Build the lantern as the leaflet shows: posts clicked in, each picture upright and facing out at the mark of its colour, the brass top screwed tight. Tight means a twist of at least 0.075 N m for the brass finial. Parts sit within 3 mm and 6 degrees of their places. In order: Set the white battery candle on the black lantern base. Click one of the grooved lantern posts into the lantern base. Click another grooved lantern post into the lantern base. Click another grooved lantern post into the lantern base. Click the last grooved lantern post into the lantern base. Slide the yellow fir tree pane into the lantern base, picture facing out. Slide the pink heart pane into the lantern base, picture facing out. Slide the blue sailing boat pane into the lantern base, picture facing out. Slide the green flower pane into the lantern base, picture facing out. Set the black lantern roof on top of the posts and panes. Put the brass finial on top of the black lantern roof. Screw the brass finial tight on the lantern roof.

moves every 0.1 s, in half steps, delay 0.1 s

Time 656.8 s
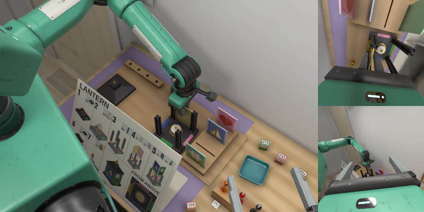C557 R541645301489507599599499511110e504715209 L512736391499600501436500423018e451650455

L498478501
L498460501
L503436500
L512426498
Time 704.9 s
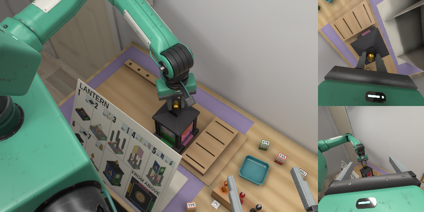C557 R541645301489507599599499511110e503715209 L505715383499600500404499472029e450640455

L497498500500386500500
L497498500500386500500
L497500503500386500500e500498500
L498500501502388499500
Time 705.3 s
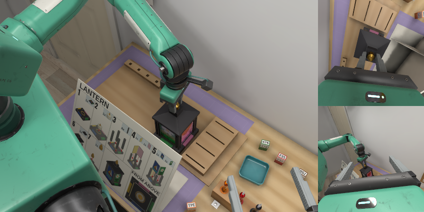C557 R541645301489507599599499511110e504715209 L505715383499600500457500410029e450641456

L498498501502388499500
L497498500500386500500
L496498501500386500500
L496498501502394499500
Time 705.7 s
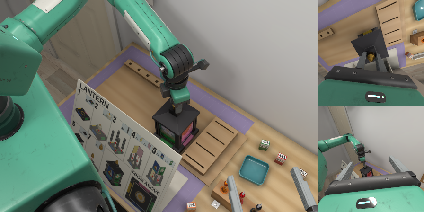C557 R541645300489507599599499511110e503715209 L505715383499600500539501408029e450641456

L497498500502434499500e503496497
L497500500500476500500
hold
L498498501
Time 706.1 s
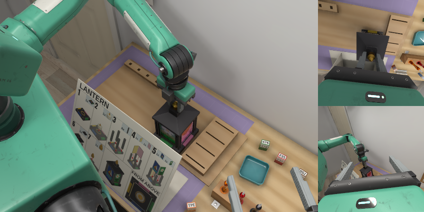C557 R541645300489507599599499511110e504715209 L505715383499600501572501431029e450641456

L498498501500500500495
hold
hold
L497498500499502498495
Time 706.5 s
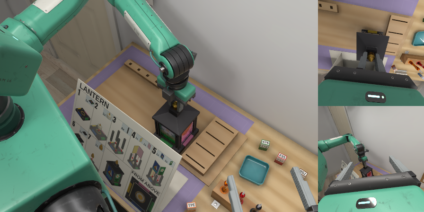C557 R541645301489507599599499511110e504715209 L505715383499600501572501431024e450641455

hold
L496498501500500500495
hold
hold
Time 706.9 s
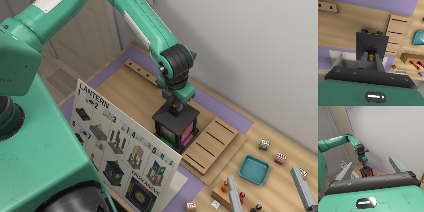C557 R541645301489507599599499511110e504715209 L505715383499600500572501431021e450641456

L497498500500508500500
L497500500500546500500
L498500501500588500500
L498502501500610500500
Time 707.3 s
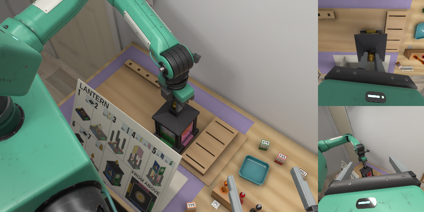C557 R541645301489507599599499511110e504715209 L505715383499600501554501416021e450641456

L497502500500614500500e502496499
L497502500500612500500
L497502500498612501500
L496502501498614501500e502498499
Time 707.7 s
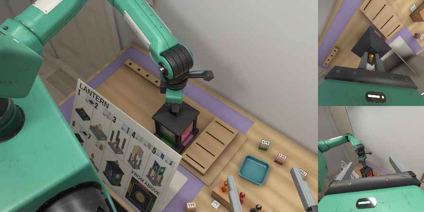C557 R541645300489507599599499511110e504715209 L505715383499600501474501403021e450641455

L496502501500614500500
L497502500499614498500
L497502500498614501500
L497502500498614501500e503494497
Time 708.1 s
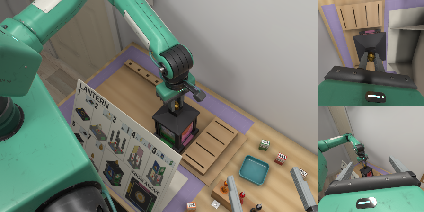C557 R541645300489507599599499511110e504715209 L505715383500600500410500456021e450640455

L497502500498614501500
L497502500500612500500
L496502501500612500500
L497502503498614501500
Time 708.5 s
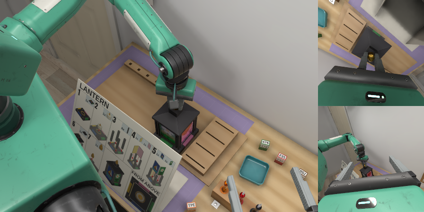C557 R541645300489507599599499511110e503715209 L505715383499600501407499537021e450639455

L497502500498614501500e503496497
L497502500500614500500
L498502501500614500500
L498502501500614500500
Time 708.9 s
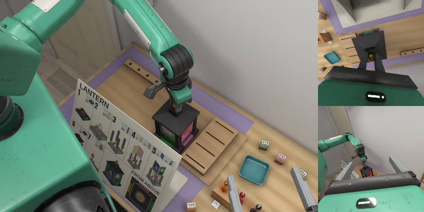C557 R541645301489507599599499511110e503715209 L505715383499600501467499594021e451638455

L497500500500612500500
L497500500500612500500e502496499
L497500500500606500500
L497500500500568500500
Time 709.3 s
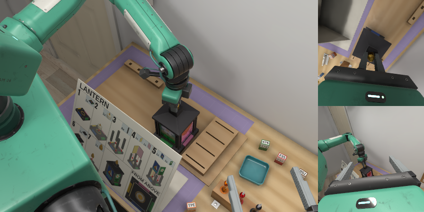C557 R541645301489507599599499511110e504715209 L505715383499600501547500588021e451638455

L497500500500524500510
L497500500500504500508
hold
L497498503
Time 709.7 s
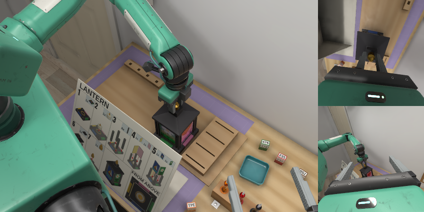C557 R541645301489507599599499511110e504715209 L505715383499600501564500576029e451638455

L497498503500492500500
L496498501500452500500
L497498500500410500500e503500497
L497498500500390500500
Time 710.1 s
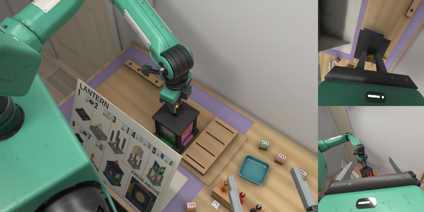C557 R541645301489507599599499511110e504715209 L504715383499600501545500590029e451638455

L497498500500386500500
L498500501502386499500
L498498501502388499500e502500499
L497498500500388500500
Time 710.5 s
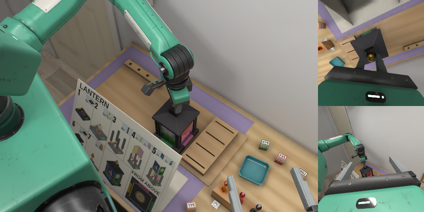C557 R541645301489507599599499511110e503715209 L505715383499600501463499593029e451639455

L497498500499386498500
L496500501499386498500e497500503
Re501500502 L496500501500386500500
L497498500500386500500
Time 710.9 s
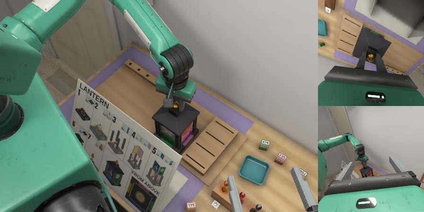C557 R541645301489507599599499511110e503714209 L505715383499600500406499534029e450639455

L497498500500386500500
L498496501502388499500
L497500500502388499500e503500497
L497500500500386500500
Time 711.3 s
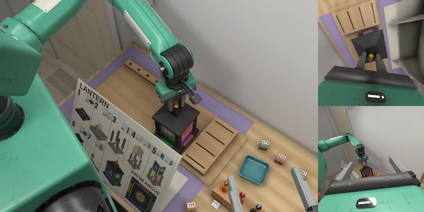C557 R541645301489507599599499511110e504715209 L505715383499600500412499453029e450640456

L497498500500386500500
L498498501500386500500
L498498501502386499500e502500499
L497498503502386499500
